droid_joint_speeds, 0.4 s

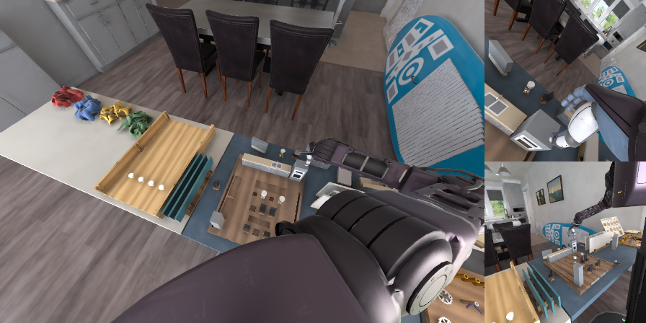R joints -37 68 8 116 22 -61 81, 337 -442 173, -1 1 -100, 72 -69 -1, 49, tips 12 8 104, 20 70 105, 5 70 106, -8 34 53, -18 33 49. Torso joints 802. Base. Head -25 58. Camera 112 -32 748, 48 -22 -85, -42 -91 0

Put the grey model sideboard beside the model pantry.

[-0.03, 0.23, 0.08, -0.84, 0.50, 0.72, -0.42, 0.39, 0.000, 0.000, 0.000, 0.000, 0.000, 0.000, 0.000, 0.000, 0.000, 0.000, 0.000, 0.002, 0.000, 0.000, 0.000, -0.003, 0.000, 0.000, 0.000, 0.00, 0.00]
